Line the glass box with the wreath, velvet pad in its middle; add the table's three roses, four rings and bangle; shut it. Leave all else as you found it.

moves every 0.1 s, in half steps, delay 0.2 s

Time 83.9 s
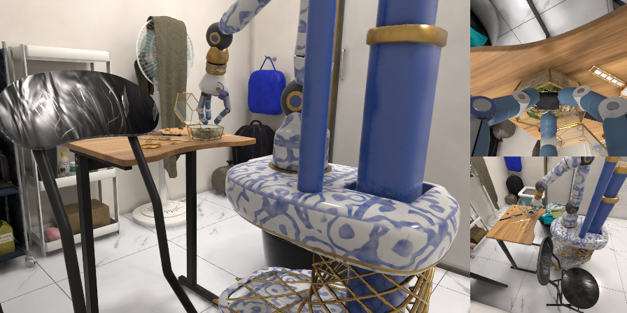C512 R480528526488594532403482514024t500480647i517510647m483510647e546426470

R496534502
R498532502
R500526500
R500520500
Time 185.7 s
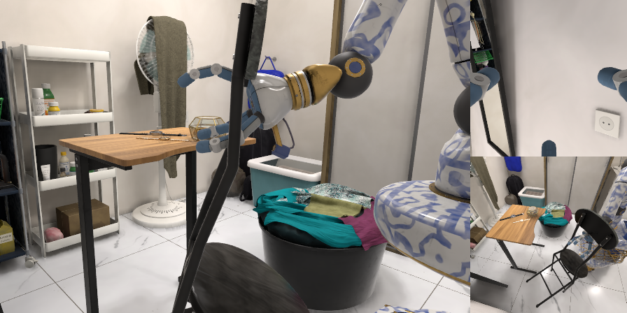C512 R486515394405530489496453412110t500437647i555531646m446532646e589432429

R499486534500488490500e515534636
R501478534500488492500m498501500e526532613
R501486530502486490500e528534591
R505492546502482488500e542554611
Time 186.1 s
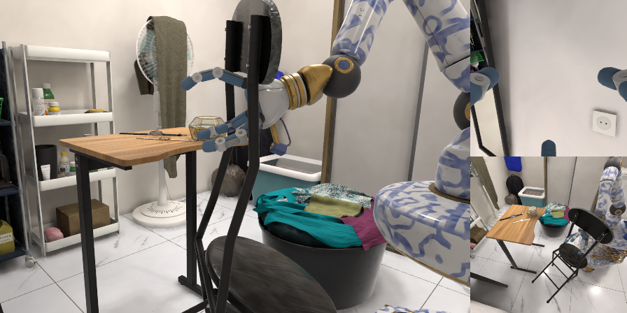C512 R486515401407530481503453412110t500437647i555531646m446531647e587442458

R516490578504470490500t500498499e579588644
R524486608504460492500e617596638
R541484631504452494500e644574597
R559488645506448492500e643524541
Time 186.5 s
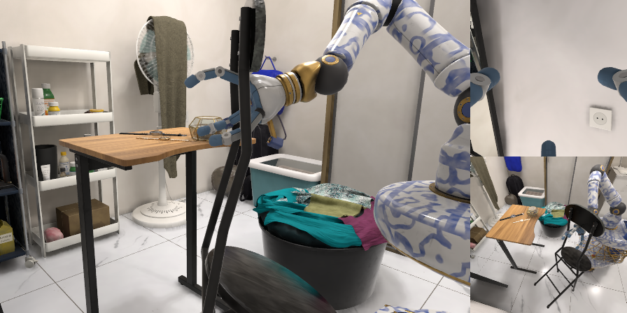C512 R487515413410531468514452414110t500437647i555531646m445532647e599464489

R577490652504450492500e618468493
R587490652500454490500e575424458
R593488646500460490500e533402439
R599490642502464488500e497406438
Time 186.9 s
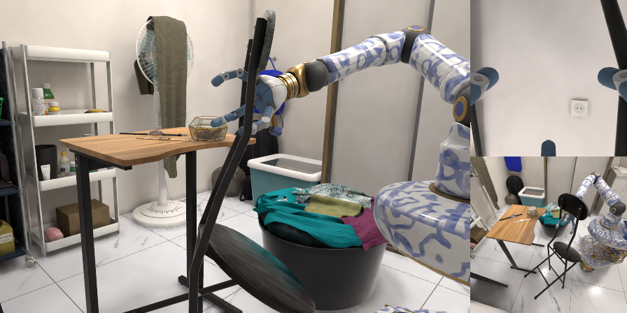C512 R499515443424530443541455421110t500436646i555531646m446531647e625470496

R599490630502470488500i503506500e473424447
R597490622502476490500i503507500m497502499e467450463
R592488614502482490500i502508499e474474481
R588490606504486490500i500503500e484494496
